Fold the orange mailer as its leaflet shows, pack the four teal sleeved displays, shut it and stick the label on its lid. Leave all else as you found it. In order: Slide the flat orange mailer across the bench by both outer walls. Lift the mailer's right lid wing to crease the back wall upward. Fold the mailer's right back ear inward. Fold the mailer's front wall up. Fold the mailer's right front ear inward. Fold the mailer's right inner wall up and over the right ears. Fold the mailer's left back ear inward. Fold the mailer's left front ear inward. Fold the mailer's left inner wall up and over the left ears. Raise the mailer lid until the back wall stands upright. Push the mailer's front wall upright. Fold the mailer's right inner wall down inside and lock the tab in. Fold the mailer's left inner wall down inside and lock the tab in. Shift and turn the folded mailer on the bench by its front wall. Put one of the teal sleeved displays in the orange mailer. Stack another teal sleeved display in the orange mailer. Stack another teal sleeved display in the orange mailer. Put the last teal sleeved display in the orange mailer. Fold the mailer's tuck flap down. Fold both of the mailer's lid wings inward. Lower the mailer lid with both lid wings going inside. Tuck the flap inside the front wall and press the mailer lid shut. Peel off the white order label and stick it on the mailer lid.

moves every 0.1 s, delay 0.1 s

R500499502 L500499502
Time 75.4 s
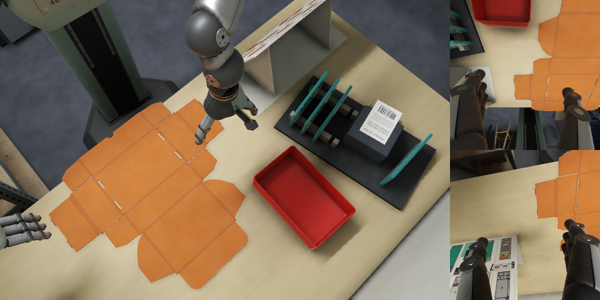C570 R385702271500600499579500561126t500425645i523574647m500574647r477574647e330606317 L499703344499600500420500439126t500576645i523426647m500426647r477426647e518610413

L498498500499496500500t500496500i500504500m500504500r500504500
L496496496498489499500t500492500i500508500m500508500r500508500e493493496
L493493493498481499500t500490500i500510500m500510500r500510500e490491493
L489490489497474498500t500489500i500510500m500510500r500510500
L487490487495470498500t500491500i500510500m500510500r500510500e490496491
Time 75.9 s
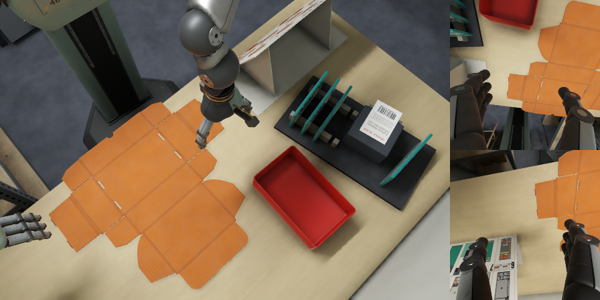C570 R385702271500600500579500561126t500425645i523574647m500574647r477574647e330606317 L495700340502600497440499420111t500566645i523437647m500437647r477437647e516608411

L488491487495469499500t500492500i500511500m500511500r500511500e489494492
L488491487495468500500t500494500i500511500m500511500r500511500e491497491
L488492488494468501500t500494500i500511500m500511500r500511500e493500491
L488493487494469501500t500494500i500511500m500511500r500511500e490496491
L488493487494469501500t500493499i500511500m500511500r500511500e489497490
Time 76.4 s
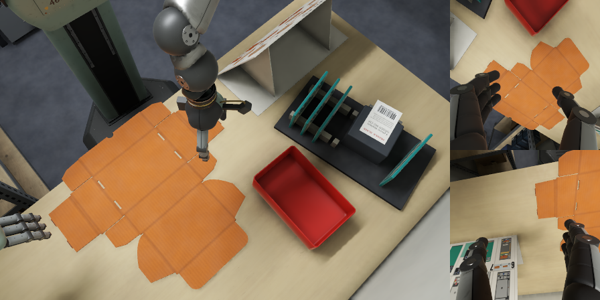C570 R385702271500600499579500561126t500425645i523574647m500574647r477574647e331606317 L488696331506599489501489401083t500555646i523454647m500454647r477454647e510605408

L487493487494469502500t500492499i500510500m500510500r500510500e492502490
L488494488493469503500t500490500i500505500m500505500r500505500e494506490
L488495487493468503500t500490500i500503500m500503500r500503500e491500491
L488496488493469503500t500490500e488497491
L488495487493469504500t500498500i500504500m500504500r500504500e490501490
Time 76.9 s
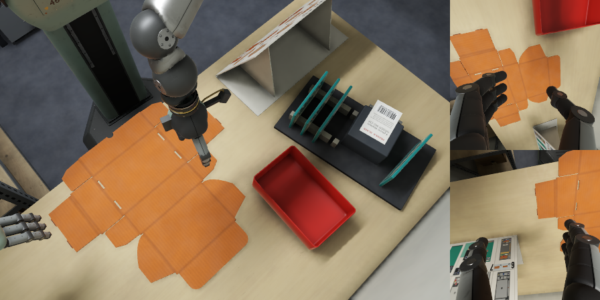C570 R385702271500600499579500561126t500425645i523574647m500574647r477574647e331606317 L482694324509598483551481416065t500544645i523461647m500461647r477461647e506605403

L488496487492469505500t500488499i500509499m500509499r500509499
L488497487492469505500t500499500i500501500m500501500r500501500
L488499488493470506500t500495500i500500499m500500499r500500499e492507489
L489498488492470507500t500501500i500496500m500496500r500496500e489500491
L488498488492470507500e490501491
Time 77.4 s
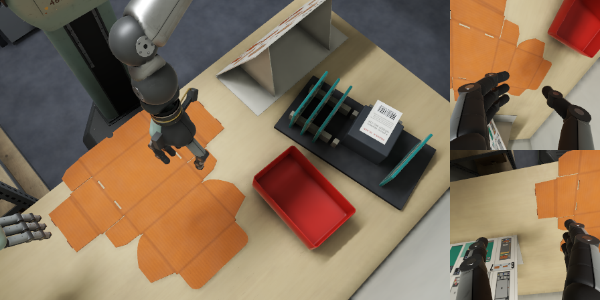C570 R385702271500600500579500561126t500425645i523574647m500574647r477574647e331606317 L474692316511596475593481467057t500539645i523464646m500464646r477464646e502607398

L488499488492470507500e492507490
L488500488492470508500e493511489
L488501487492470509500e491506490
L489501487491470509500e489502491
L488502488491471509500e491506491
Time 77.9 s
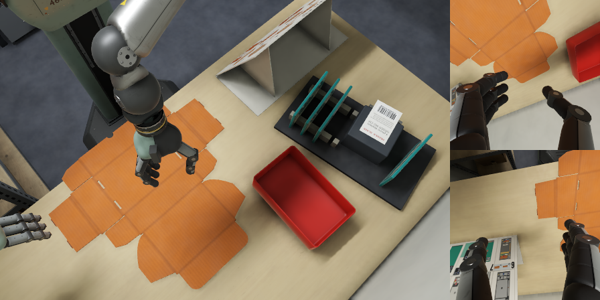C570 R385702271500600499579500561126t500425645i523574647m500574647r477574647e331606317 L468693309512594468598494519059t500540645i523463646m500463646r477463646e497609394

L488502488492471510500e493512490
L488502488492471511500e493514488
L489503488491471511500e494514489
L489504488491471511500
L489505488492471512500
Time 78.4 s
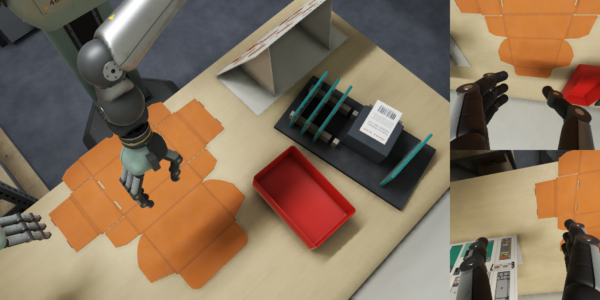C570 R385702271500600499579500561126t500425645i523574647m500574647r477574647e331606317 L461695300513591461568520570059t500540645i523463646m500463646r477463646e494616389

L488505488492472513500
L488506488492472513500
L489506488491472513500
L488507488491472513500
L489507488492473513500
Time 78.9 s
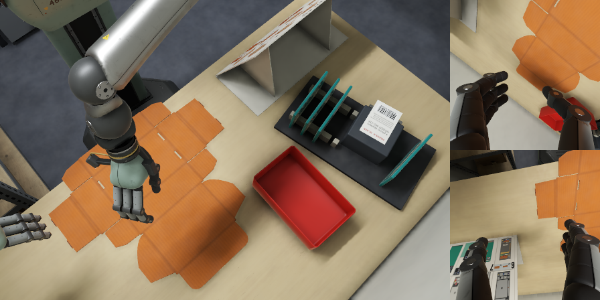C570 R385702271500600500579500561126t500425645i523574647m500574647r477574647e331606317 L455699293512589456521541588059t500540645i523463646m500463646r477463646e490625384

L489507488492473514500e489515491
L490506490493477513500e491512493
L492505493495483510500
L497502497496490505500
L499500501498496502500
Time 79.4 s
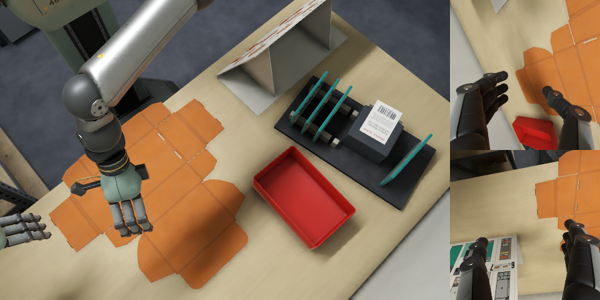C570 R385702271500600500579500561126t500425645i523574647m500574647r477574647e331606317 L450702288512587452479550584059t500540645i523463646m500463646r477463646e486631381

hold
L500499502
hold
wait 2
L500498503
hold
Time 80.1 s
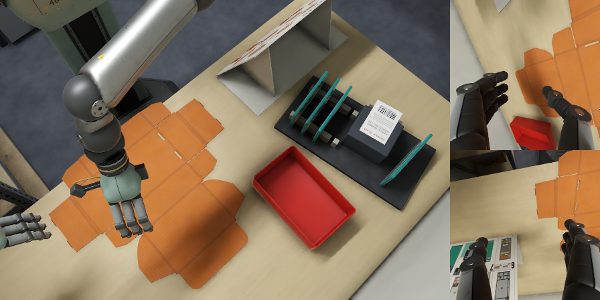C570 R385702271500600500579500561126t500425645i523574647m500574647r477574647e331606317 L450702288512587451479550584059t500540645i523463646m500463646r477463646e486631381

hold
hold
B499504502
B495514506
B490528511
B485540516
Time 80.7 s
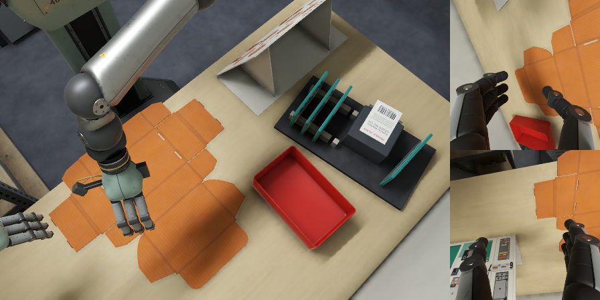C570 R389703273500600500578500562126t500425645i523574647m500574647r477574647e336606322 L453702291513587452478550584059t500540645i523463646m500463646r477463646e491631388

B482549520
B479555522
B479556522
B480553521
B483545519
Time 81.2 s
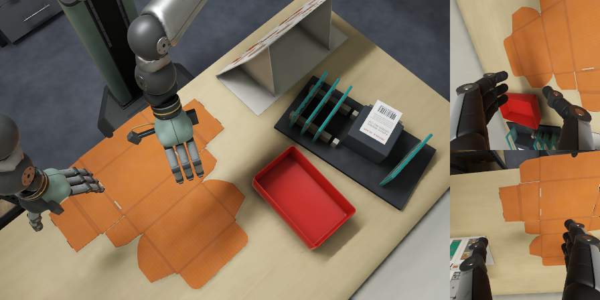C570 R421701303500600499573501569126t500425645i523574647m500574647r477574647e361606343 L484701327517586453471550581059t500540645i523463646m500463646r477463646e510631422

B486536515
B491524510
B496512505
hold
hold
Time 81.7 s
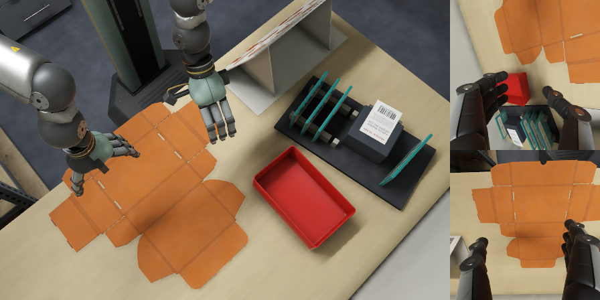C570 R432701315500600499570501571126t500425645i523574647m500574647r477574647e371606353 L494701340518586453468550580059t500540645i523463646m500463646r477463646e517631436

hold
hold
hold
hold
hold
